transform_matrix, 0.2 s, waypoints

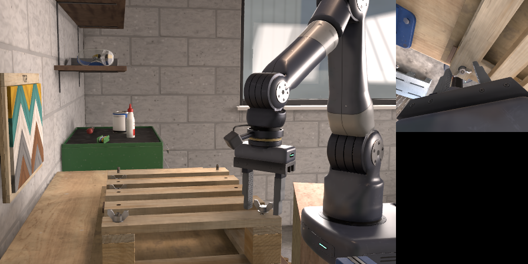R 365 209 150, 1 0 -100, 71 -70 1, 53. Base. Camera 634 1034 403, -16 -98 -13, -99 17 1
matrix: 0.703 0.711 0.009 0.365 0.711 -0.703 -0.002 0.209 0.005 0.008 -1.000 0.150; gripper: 0.053
base: 0.000 0.000 0.000

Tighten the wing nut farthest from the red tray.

matrix: 0.699 0.715 0.008 0.370 0.715 -0.699 -0.004 0.220 0.003 0.009 -1.000 0.150
